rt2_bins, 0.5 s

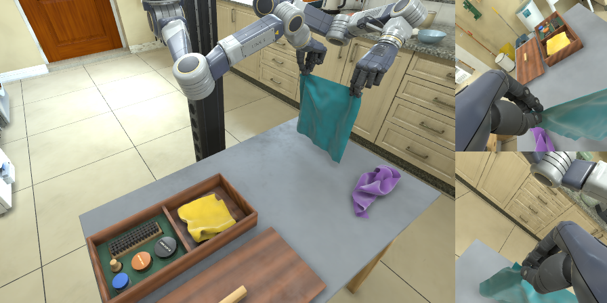R 374 159 291, -1 14 -99, -8 99 14, 0, tips 16 38 123, 18 49 125, 5 38 120, -10 43 56, -22 42 51. L 574 160 293, 2 -14 -99, -17 98 -14, 0, tips 17 -41 125, 25 -51 126, 7 -48 126, -10 -43 56, -22 -42 51. Base. Camera 954 -519 654, -65 39 -65, 53 85 -3

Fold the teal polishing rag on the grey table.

0 128 128 128 128 128 128 255 128 128 128 128 128 128 128 128 128 128 128 128 128 128 128 127 127 128 128 128 128 255 128 128 128 128 128 128 128 128 128 128 128 128 128 128 128 128 128 128
